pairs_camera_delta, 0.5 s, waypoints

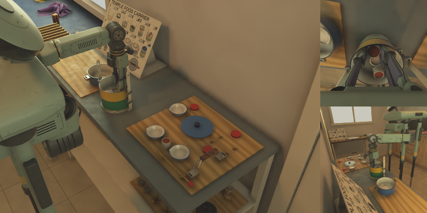R -182 -113 1507, 0 78 63, 71 45 -55, 33. Base. Camera 1742, 0 -78 -63

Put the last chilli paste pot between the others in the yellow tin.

position x=+0 y=-3 z=-3 grip=+15
